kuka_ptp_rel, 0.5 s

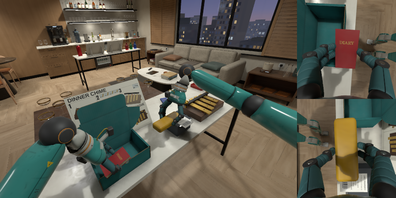R joints 76 56 -29 84 96 -98 35, 546 -187 964, -6 47 -88, 99 12 -1, 51, tips 0 -34 145, 12 33 146, -12 33 146. L joints 68 49 -24 109 -98 95 -113, 491 107 949, 10 -45 -89, -99 -12 -5, 50, tips 0 33 145, 12 -33 147, -12 -34 146. Torso joints 433. Base. Camera 157 155 1366, 75 -45 -49, -54 -84 -4

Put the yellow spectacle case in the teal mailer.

R: PTP_REL {A1 0.00, A2 -0.02, A3 -0.01, A4 -0.15, A5 0.00, A6 -0.01, A7 -0.13}
R: GRIP(35.7)
L: PTP_REL {A1 0.07, A2 -0.07, A3 -0.07, A4 -0.12, A5 -0.04, A6 0.01, A7 -0.02}
L: GRIP(35.0)
SET_base({forward -6.9, left 22.7, turn_left -0.34})
